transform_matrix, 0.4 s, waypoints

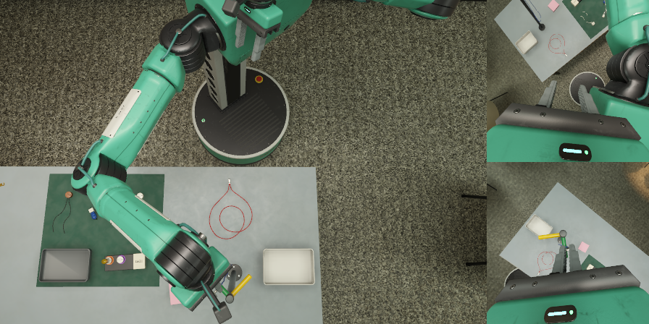R 608 -553 567, 42 -10 -90, 14 -98 17, 7. L 230 -162 624, 18 -32 -93, -98 -7 -17, 45. Camera 544 -432 1325, -15 13 -98, 62 78 1
right matrix: 0.897 0.137 0.419 0.608 0.194 -0.976 -0.096 -0.553 0.396 0.167 -0.903 0.567; gripper: 0.007
left matrix: 0.015 -0.983 0.183 0.230 -0.946 -0.073 -0.316 -0.162 0.324 -0.169 -0.931 0.624; gripper: 0.045

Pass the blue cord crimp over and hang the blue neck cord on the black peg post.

right matrix: 0.924 0.123 0.362 0.609 0.172 -0.979 -0.107 -0.553 0.341 0.161 -0.926 0.528; gripper: 0.000
left matrix: 0.014 -0.983 0.184 0.230 -0.946 -0.073 -0.317 -0.162 0.325 -0.169 -0.931 0.624
